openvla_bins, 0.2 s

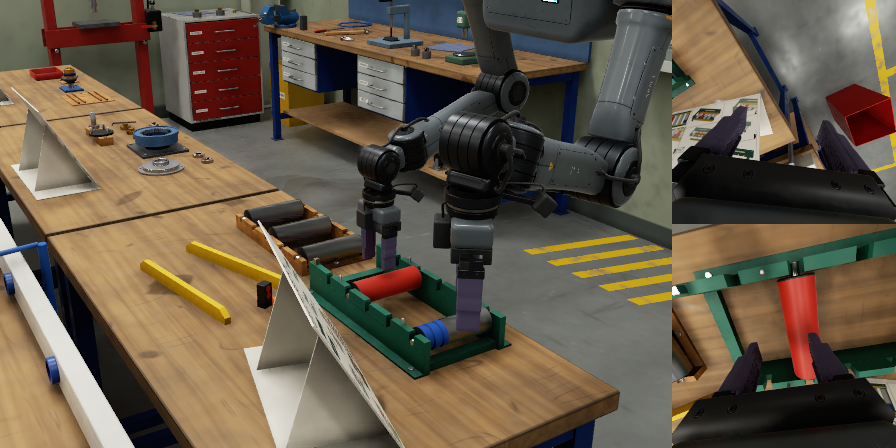R 90 72 1697, 1 93 36, 52 30 -80, 62. L 168 99 1019, 1 93 37, -14 36 -92, 94. Base. Camera 789, -1 -93 -36

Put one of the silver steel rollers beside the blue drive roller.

108 107 160 128 128 128 169 128 128 128 128 128 128 255 128 128 128
